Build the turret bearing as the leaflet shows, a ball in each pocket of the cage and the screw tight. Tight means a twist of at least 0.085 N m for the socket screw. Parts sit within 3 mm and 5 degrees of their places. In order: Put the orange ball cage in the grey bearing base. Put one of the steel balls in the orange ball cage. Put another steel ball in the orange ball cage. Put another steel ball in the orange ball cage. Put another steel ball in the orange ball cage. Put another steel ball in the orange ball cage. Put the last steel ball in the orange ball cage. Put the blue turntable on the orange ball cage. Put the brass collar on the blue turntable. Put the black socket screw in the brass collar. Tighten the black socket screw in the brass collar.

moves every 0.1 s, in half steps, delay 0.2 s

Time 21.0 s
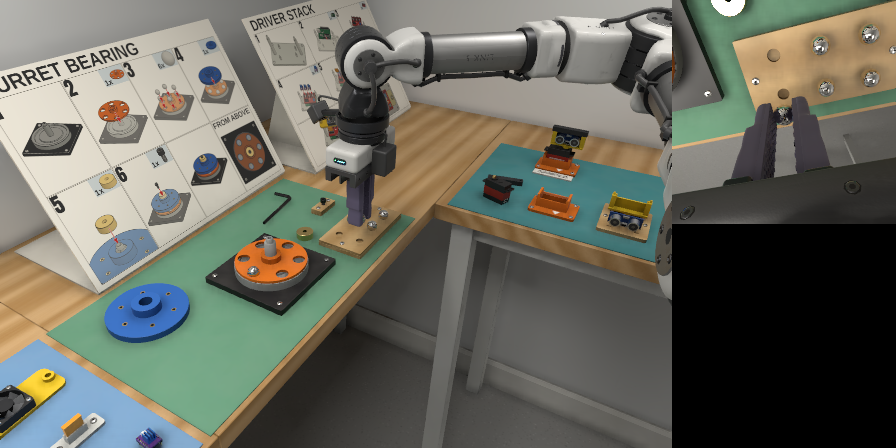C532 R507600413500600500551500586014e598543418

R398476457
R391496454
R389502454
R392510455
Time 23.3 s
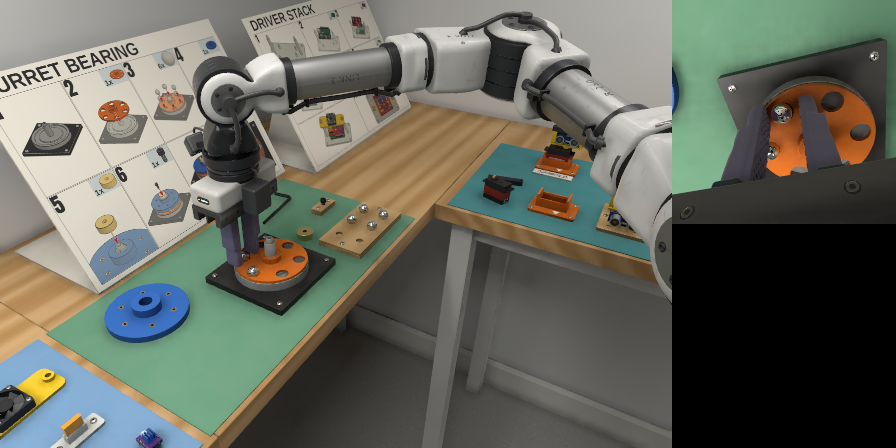C532 R468607396500600500551500586024e556544418

R510446507
R524436518
R549452538
R572478557
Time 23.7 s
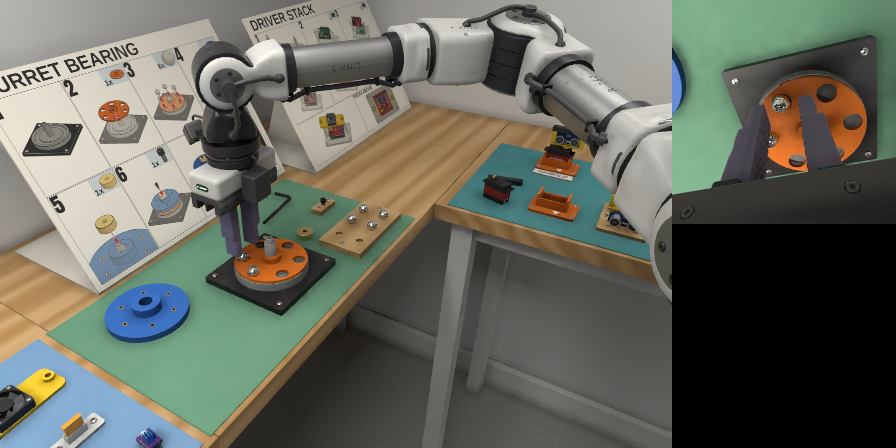C532 R468601397500600500551500586024e557541418

R586496568
R588500568
R588500568
R588502568
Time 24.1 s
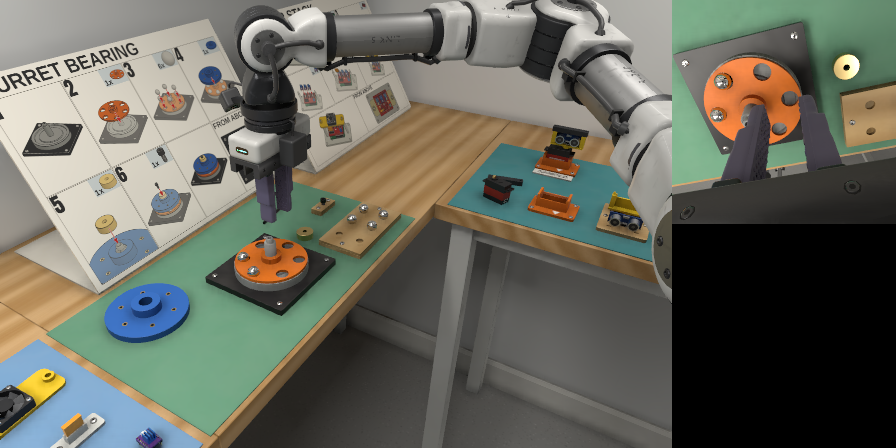C532 R481595407500600500551500586024e571539420

R584514567
R576530561
R550550540
R524564518
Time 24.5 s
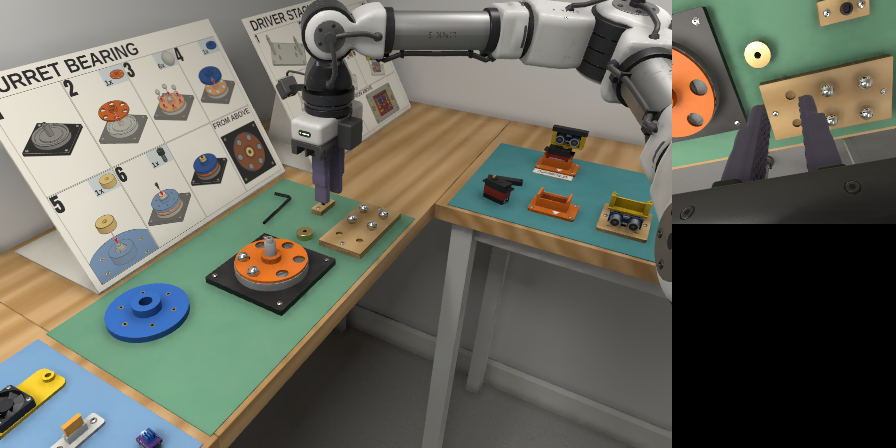C532 R498596421500600500551500586024e589540419

R505562504
R500548500
R500524500
R500508500
